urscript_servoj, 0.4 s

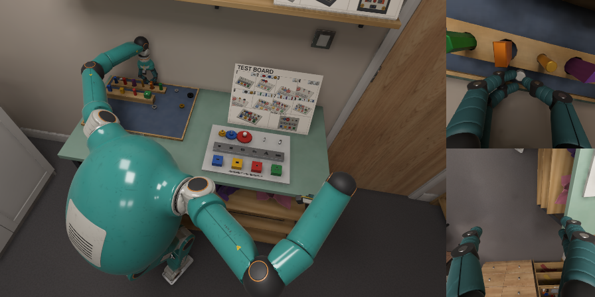R joints 104 141 -69 109 115 -99 -30, 272 -555 1013, 0 0 -100, 89 46 0, 126, tips 0 -75 146, 12 74 147, -12 74 147. L joints 83 85 -54 65 -88 88 130, 556 535 831, 1 1 -100, -61 79 0, 6, tips 0 11 143, 12 -14 145, -12 -10 144. Torso joints 372. Base. Camera -187 -487 1824, 50 33 -80, 60 -80 5
servoj([1.8196, 2.4541, -1.2120, 1.9000, 2.0134, -1.7204, -0.5223]) # right
rq_move(0) # right
set_thumb([0.000, -0.075, 0.146]) # right
set_index([0.012, 0.074, 0.147]) # right
set_middle([-0.012, 0.074, 0.147]) # right
servoj([1.4553, 1.4782, -0.9501, 1.1428, -1.5344, 1.5398, 2.2624]) # left
rq_move(244) # left
set_thumb([0.000, 0.011, 0.143]) # left
set_index([0.012, -0.014, 0.145]) # left
set_middle([-0.012, -0.010, 0.144]) # left
set_torso([0.372])
set_base([0.000, 0.000, 0.0000])

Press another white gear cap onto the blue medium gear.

servoj([1.4549, 1.4774, -0.9501, 1.1502, -1.5348, 1.5388, 2.2701]) # left
rq_move(245) # left
set_index([0.012, -0.010, 0.145]) # left
set_middle([-0.012, -0.011, 0.145]) # left
set_base([0.000, 0.000, -0.0001])
